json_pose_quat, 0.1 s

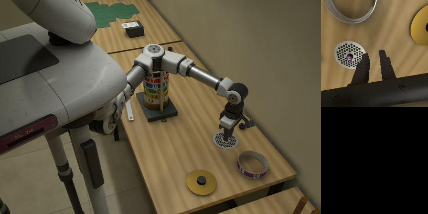R 696 -210 135, -1 0 -100, -98 -19 1, 20. Base. Camera -82 -696 1034, 49 58 -65, 76 -64 0
{"arm": {"position": [0.696, -0.210, 0.135], "rotation": [0.002, 0.771, -0.637, -0.003], "gripper": 0.020}, "base": [0.000, 0.000, 0.000]}

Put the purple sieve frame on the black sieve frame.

{"arm": {"position": [0.692, -0.259, 0.110], "rotation": [0.003, 0.727, -0.687, 0.001]}}
